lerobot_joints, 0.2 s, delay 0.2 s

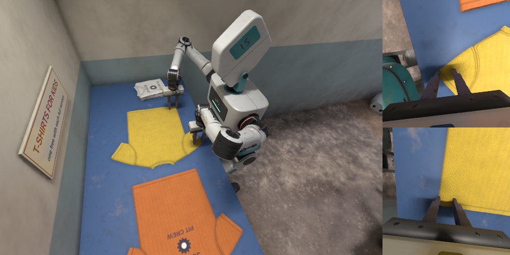R joints 129 64 -124 134 -77 80 -23, 323 -255 14, 0 0 -100, 100 -6 1, 38. L joints 122 23 -107 134 109 -68 9, 257 68 14, 0 -1 -100, 100 -6 0, 40. Torso joints 206. Base. Camera 564 619 858, -27 -60 -76, -94 33 8
{"right_j1.pos": 129.4, "right_j2.pos": 63.8, "right_j3.pos": -124.1, "right_j4.pos": 133.9, "right_j5.pos": -76.9, "right_j6.pos": 80.5, "right_j7.pos": -22.7, "right_grip.pos": 30, "left_j1.pos": 121.8, "left_j2.pos": 23.4, "left_j3.pos": -107.2, "left_j4.pos": 134.5, "left_j5.pos": 109.5, "left_j6.pos": -67.6, "left_j7.pos": 9.3, "left_grip.pos": 31, "t1.pos": 206.0, "forward.pos": 0.0, "left.pos": 0.0, "turn_left.pos": 0.0}

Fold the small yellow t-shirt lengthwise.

{"right_j1.pos": 129.0, "right_j2.pos": 63.5, "right_j3.pos": -124.2, "right_j4.pos": 133.2, "right_j5.pos": -76.4, "right_j6.pos": 80.4, "right_j7.pos": -23.2, "right_grip.pos": 25, "left_j1.pos": 121.7, "left_j2.pos": 23.3, "left_j3.pos": -107.4, "left_j4.pos": 134.5, "left_j5.pos": 109.2, "left_j6.pos": -67.4, "left_j7.pos": 9.4, "left_grip.pos": 27, "t1.pos": 205.4, "forward.pos": 0.0, "left.pos": 0.0, "turn_left.pos": 0.0}
